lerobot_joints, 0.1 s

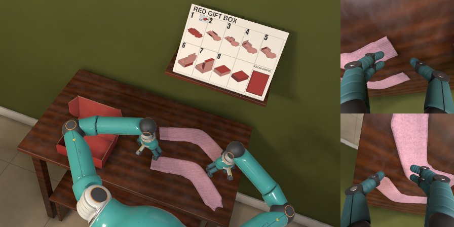R joints 97 65 -38 114 86 -103 -55, 516 -165 92, 16 11 -98, -54 84 1, 55, tips 0 -37 146, 12 35 146, -12 35 147. L joints 109 71 -55 121 89 -95 -31, 492 158 92, 21 -4 -98, 28 96 2, 55, tips 0 37 145, 12 -35 147, -12 -36 146. Torso joints 298. Base. Camera -452 -76 1455, 66 12 -74, 32 -94 13
{"right_j1.pos": 96.5, "right_j2.pos": 64.9, "right_j3.pos": -37.9, "right_j4.pos": 113.8, "right_j5.pos": 85.9, "right_j6.pos": -103.2, "right_j7.pos": -55.2, "right_grip.pos": 44, "right_thumb_x.pos": 0.0, "right_thumb_y.pos": -36.6, "right_thumb_z.pos": 145.5, "right_index_x.pos": 11.5, "right_index_y.pos": 35.2, "right_index_z.pos": 146.4, "right_middle_x.pos": -11.5, "right_middle_y.pos": 35.4, "right_middle_z.pos": 146.7, "left_j1.pos": 109.3, "left_j2.pos": 71.2, "left_j3.pos": -55.4, "left_j4.pos": 121.1, "left_j5.pos": 89.1, "left_j6.pos": -95.1, "left_j7.pos": -31.4, "left_grip.pos": 44, "left_thumb_x.pos": 0.0, "left_thumb_y.pos": 36.6, "left_thumb_z.pos": 145.5, "left_index_x.pos": 11.5, "left_index_y.pos": -35.3, "left_index_z.pos": 146.6, "left_middle_x.pos": -11.5, "left_middle_y.pos": -35.6, "left_middle_z.pos": 146.5, "t1.pos": 298.0, "forward.pos": 0.0, "left.pos": 0.0, "turn_left.pos": 0.0}

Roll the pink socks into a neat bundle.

{"right_j1.pos": 100.5, "right_j2.pos": 63.6, "right_j3.pos": -43.6, "right_j4.pos": 105.8, "right_j5.pos": 85.7, "right_j6.pos": -101.7, "right_j7.pos": -60.3, "right_grip.pos": 44, "right_thumb_x.pos": 0.0, "right_thumb_y.pos": -36.9, "right_thumb_z.pos": 145.6, "right_index_x.pos": 11.5, "right_index_y.pos": 35.4, "right_index_z.pos": 146.7, "right_middle_x.pos": -11.5, "right_middle_y.pos": 35.9, "right_middle_z.pos": 146.6, "left_j1.pos": 110.6, "left_j2.pos": 65.9, "left_j3.pos": -57.5, "left_j4.pos": 110.3, "left_j5.pos": 88.1, "left_j6.pos": -96.0, "left_j7.pos": -37.4, "left_grip.pos": 44, "left_thumb_x.pos": 0.0, "left_thumb_y.pos": 36.7, "left_thumb_z.pos": 145.4, "left_index_x.pos": 11.5, "left_index_y.pos": -35.5, "left_index_z.pos": 146.5, "left_middle_x.pos": -11.5, "left_middle_y.pos": -35.7, "left_middle_z.pos": 146.4, "t1.pos": 298.5, "forward.pos": 0.0, "left.pos": 0.1, "turn_left.pos": 0.0}
